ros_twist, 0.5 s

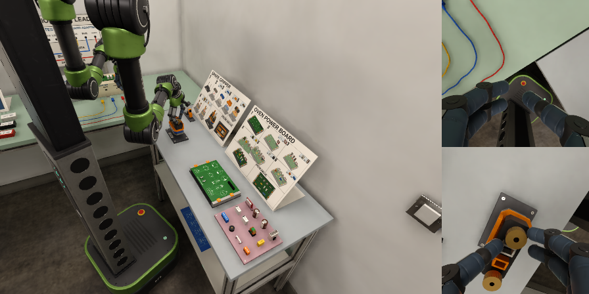R 415 8 133, -5 -1 -100, -97 -24 5, 28, tips 0 -23 145, 12 22 146, -12 22 147. L 346 387 192, 0 0 -100, 55 -83 0, 16, tips 0 17 146, 12 -16 147, -12 -16 147. Base. Camera -245 -851 847, 59 49 -64, 68 -73 7

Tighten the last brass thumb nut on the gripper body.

right_twist: {linear: {x: 0.000, y: -0.002, z: 0.000}, angular: {x: 0.00, y: 0.00, z: 0.00}}
right_gripper: {position: 0.003}
right_thumb: {thumb_x: 0.000, thumb_y: 0.006, thumb_z: -0.001}
right_index: {index_x: 0.000, index_y: -0.015, index_z: 0.000}
right_middle: {middle_x: 0.000, middle_y: -0.006, middle_z: 0.000}
left_twist: {linear: {x: 0.000, y: 0.000, z: 0.000}, angular: {x: 0.00, y: 0.00, z: 0.00}}
left_gripper: {position: 0.016}
left_thumb: {thumb_x: 0.000, thumb_y: 0.000, thumb_z: 0.000}
left_index: {index_x: 0.000, index_y: 0.000, index_z: 0.000}
left_middle: {middle_x: 0.000, middle_y: 0.000, middle_z: 0.000}
cmd_vel: {linear: {x: 0.000, y: 0.000}, angular: {z: 0.000}}
